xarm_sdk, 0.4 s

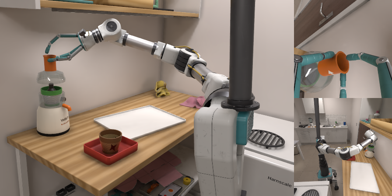R 828 -171 345, 70 59 -41, 71 -53 46, 40, tips 0 -30 199, 14 8 197, -29 17 200. Base. Camera -51 649 533, 42 -86 -30, -89 -46 6
arm.set_servo_cartesian([827.9, -170.6, 345.3, 131.7, -52.3, 94.9])
arm.set_gripper_position(194)
arm.move_thumb(0.0, -30.0, 199.2)
arm.move_index(13.6, 7.9, 196.8)
arm.move_middle(-28.6, 16.8, 199.9)
base.move(0.0, 0.0, 0.0)

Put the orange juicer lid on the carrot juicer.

arm.set_servo_cartesian([826.2, -169.8, 316.7, 130.9, -52.2, 95.5])
arm.set_gripper_position(121)
arm.move_thumb(0.0, -20.7, 197.3)
arm.move_index(14.1, 8.2, 196.5)
arm.move_middle(-17.0, 4.1, 196.6)
base.move(-0.1, 0.1, 0.0)
